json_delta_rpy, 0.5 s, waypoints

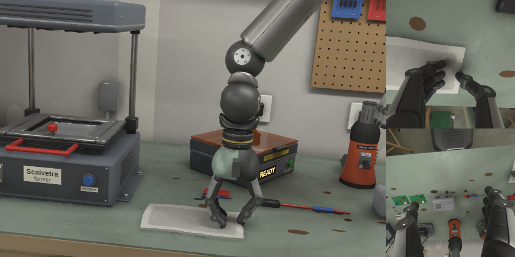R 401 -51 244, 0 0 -100, 0 100 0, 126, tips 0 -75 145, 23 74 147, 0 74 147, -23 74 147. L 389 282 21, 0 -2 -100, 0 -100 2, 19, tips 0 19 145, 23 -17 146, 0 -18 146, -23 -18 146. Camera -476 310 407, 97 7 -24, 9 -99 7

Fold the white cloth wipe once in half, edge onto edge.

{"right": {"position": {"x": 0.1, "y": 0.0, "z": -0.1}}, "left": {"position": {"x": -0.1, "y": 5.7, "z": -2.3}, "rotation": {"roll": -0.1, "pitch": 0.0, "yaw": 0.0}, "grip": 0.03, "thumb": {"thumb_x": 0.0, "thumb_y": -8.5, "thumb_z": 0.3}, "index": {"index_x": 0.0, "index_y": 8.0, "index_z": -0.1}, "middle": {"middle_x": 0.0, "middle_y": 7.5, "middle_z": -0.2}, "ring": {"ring_x": 0.0, "ring_y": 7.5, "ring_z": -0.2}}}
